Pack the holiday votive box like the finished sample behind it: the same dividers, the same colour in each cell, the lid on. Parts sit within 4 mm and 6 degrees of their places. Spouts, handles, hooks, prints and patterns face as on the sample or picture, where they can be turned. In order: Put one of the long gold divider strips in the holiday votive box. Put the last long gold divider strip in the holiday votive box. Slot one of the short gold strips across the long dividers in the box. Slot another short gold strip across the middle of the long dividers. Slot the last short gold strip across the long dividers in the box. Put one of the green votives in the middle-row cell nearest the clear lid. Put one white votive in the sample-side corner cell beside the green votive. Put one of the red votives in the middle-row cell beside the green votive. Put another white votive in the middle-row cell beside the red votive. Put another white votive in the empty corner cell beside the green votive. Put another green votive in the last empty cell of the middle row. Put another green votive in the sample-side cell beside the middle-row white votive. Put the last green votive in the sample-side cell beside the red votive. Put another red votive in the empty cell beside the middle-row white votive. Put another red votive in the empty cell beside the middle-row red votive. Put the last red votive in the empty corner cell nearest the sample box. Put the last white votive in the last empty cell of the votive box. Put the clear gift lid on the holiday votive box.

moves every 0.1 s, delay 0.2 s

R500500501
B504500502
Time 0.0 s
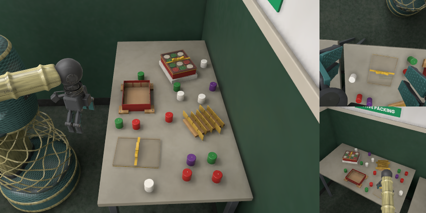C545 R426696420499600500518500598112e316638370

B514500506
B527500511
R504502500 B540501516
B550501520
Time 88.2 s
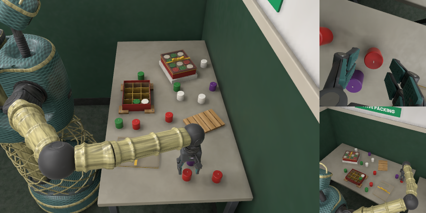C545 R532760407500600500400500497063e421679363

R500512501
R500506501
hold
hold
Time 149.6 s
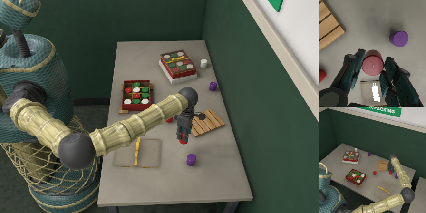C545 R527750449501600499462500408041e433681373

R464500543501494501500e503495506
R464500543500494501500e505495508
R464500543500494500500e506494509
R464501543500494500500e508492512
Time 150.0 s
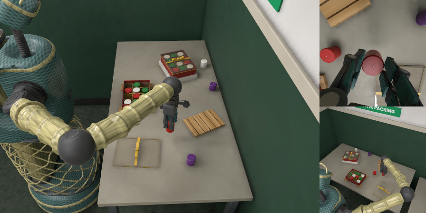C545 R511750467500600500470500404041e433678375

R464501543500494501500e509491514
R464501543501493501500e510492516
R464501543501493501500e511492518
R464500542500494501500e513491521
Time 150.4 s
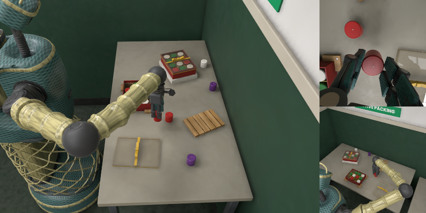C545 R496750485501600499479499402041e436675380

R465500542500494500500e514491523
R465500543501494500500e514491525
R464500543501494501500e514490528
R464500542500494501500e515490531
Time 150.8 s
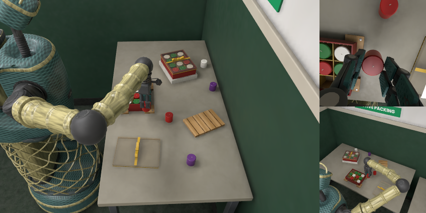C545 R482750500501600499488499401041e442670389

R464500543500493500500e516491534
R465500542501493500500e515492535
R467501538501494501500e513492534
R474500530501496501500e510494528
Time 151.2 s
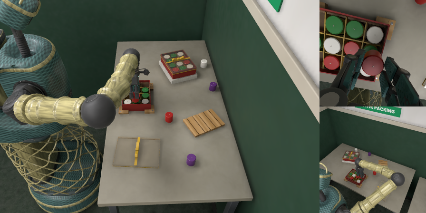C545 R464750521501600499499499400041e448666402

R483500521500497500500
R492500510
R497500503
hold
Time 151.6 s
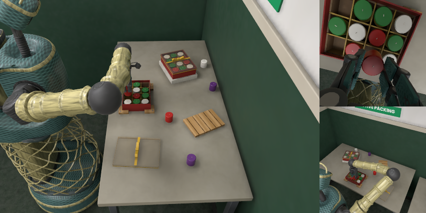C545 R455750532500600500504500400041e452662415

hold
R500505501
R499511501
R499515500
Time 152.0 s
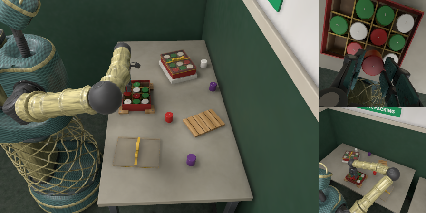C545 R454750532500600500505500400041e452662415

R500517500e506511501
R500518500
R501518500
R500514500
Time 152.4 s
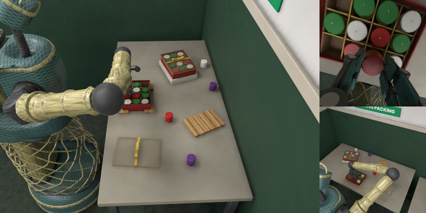C545 R454757533500600500505500400041e454665417

R500510500
R500506500
R500503500500500500510
hold
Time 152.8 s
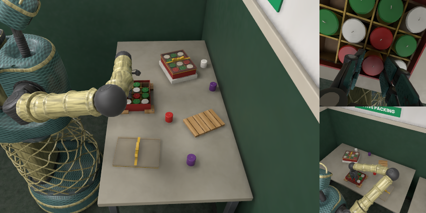C545 R454763532500600500505500400041e456668418

hold
hold
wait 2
R501490499
R506482497500501500511e495495492
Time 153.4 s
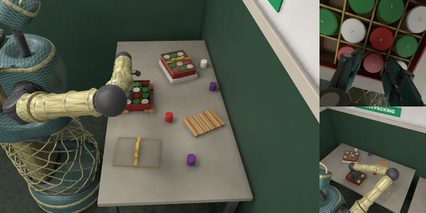C545 R454763532500600500505500400051e456668418

R518482489500502500500e493499484
R530489481500503501500e492503478
R539495476500504501500e493508477
R542499474500504500500e494509478
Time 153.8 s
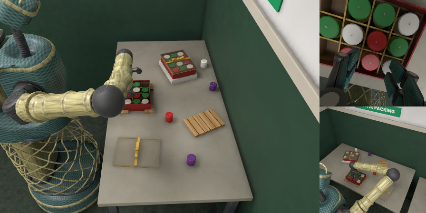C545 R458758530500600500503500400062e454667414

R543502474500504499500e494509480
R543502473500505499500e494509481
R543503473500505500500e496510485
R543503474499504500500e497509487
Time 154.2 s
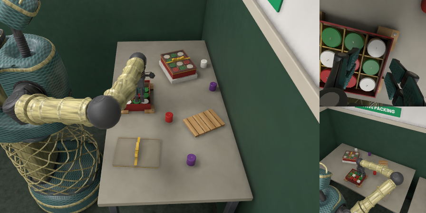C545 R475757519500600500497500400062e451670404

R544504474499504499500e498510490
R543504474500504499500e498509491
R542503474500504499500e499508493
R539502476500504499500e500508494
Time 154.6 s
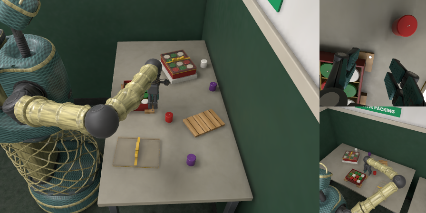C545 R494758508499600500491500400062e450675398

R531502482499503499500e501506497
R522502487499502499500
R511501494
R503499499500501499500
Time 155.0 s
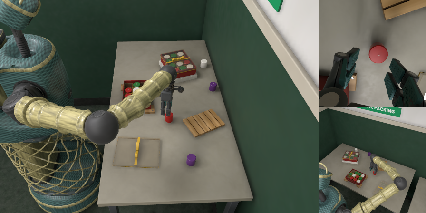C545 R510760498499600501485500401062e450679396

hold
hold
hold
hold
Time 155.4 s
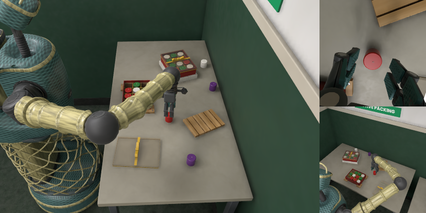C545 R514760496500600500484500401062e450679396

R498508501
R497515500
R498516500
R500512500
R500507501
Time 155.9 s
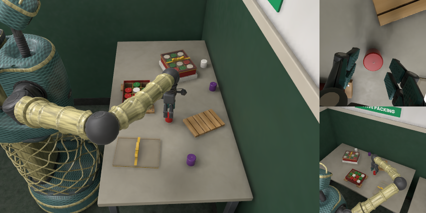C545 R513762496500600500484500401062e450680396

hold
hold
R500499500500500500468
hold
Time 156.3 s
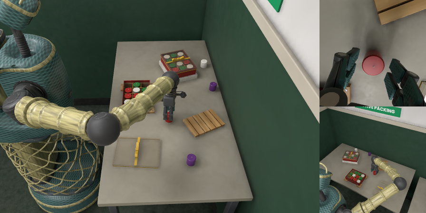C545 R513767496500600500484500401062e451681396

hold
hold
R499498501
R498486502e499497500
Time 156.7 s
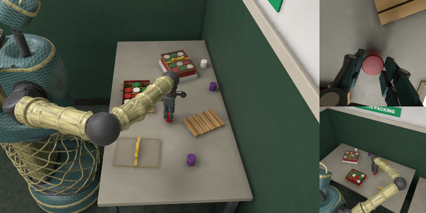C545 R513766496500600500484500401041e451681396

R497473506500499500500e497491501
R491466517500498500500e499485508
R483468530500497500500e502482516
R478476540500496500500e506483523
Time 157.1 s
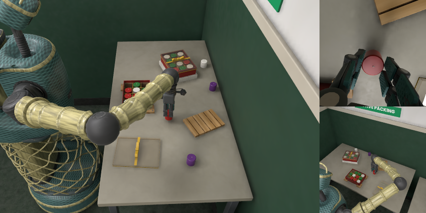C545 R513761497500600500484500401041e450679396

R476486544500496501500e509488526
R475493546500496501500e511491529
R474498547500496500500e512493531
R474500547500495500500e512494532
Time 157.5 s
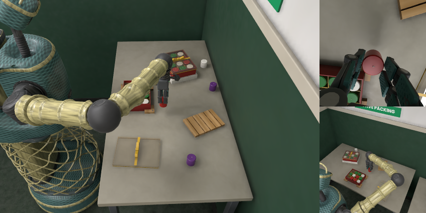C545 R504750512500600500489500401041e452672405

R474500547500495500500e512496534
R474501547500496500500
R474501546501496500500
R475500546501496500500e509496536
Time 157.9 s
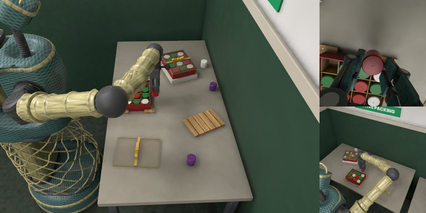C545 R493750533500600500496500400041e458669420

R477500542500496500500e508499535
R482501533500497500500
R487500523501497501500
R493499511
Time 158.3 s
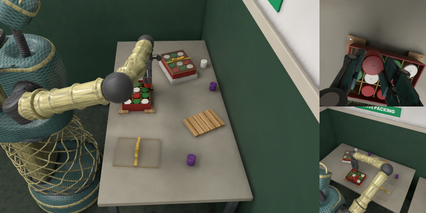C545 R483750550500600500501500400041e461667436

R498500503500500500500
R500500500
hold
R500500500
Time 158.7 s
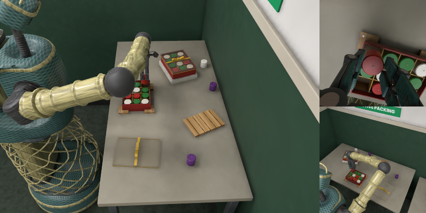C545 R478750558500600500505500400041e462667441

R500505500
R500510501
R500514501
R500515500e504508500
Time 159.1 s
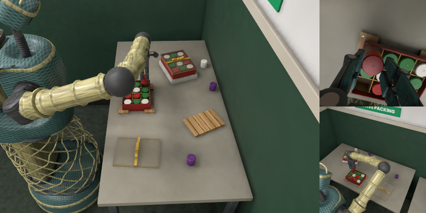C545 R478750558500600500504500400041e462667442

R500515500e505510500
R500514500
R500512500
R500509500
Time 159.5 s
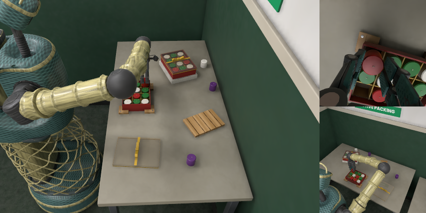C545 R478757558500600500504500400041e464670442

R500505500
R500503500500500500510
hold
hold
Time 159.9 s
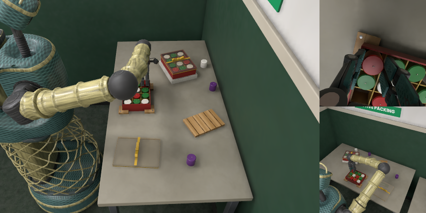C545 R478761558500600500504500400041e464672443

R500500500
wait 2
R500492500
R500485500
R499488501
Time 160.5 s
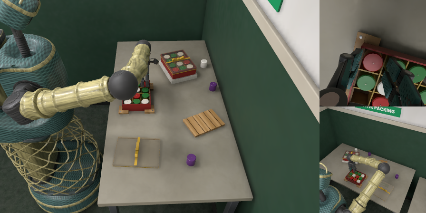C545 R478762558500600500504500400051e465672443

hold
hold
R500500500
hold
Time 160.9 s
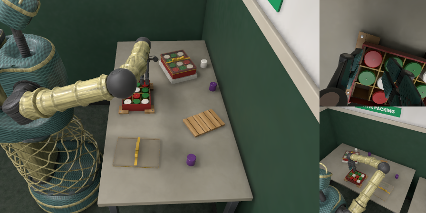C545 R478758558500600500504500400051e464669443

B500500506
B501500518
B502500531
R500501502 B502500543
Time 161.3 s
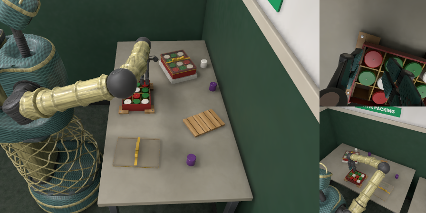C545 R478758559500600500505500400051e464669443

R500500502 B502500553
Re501503500 B503500562
R499500501 B504500569
B504500574
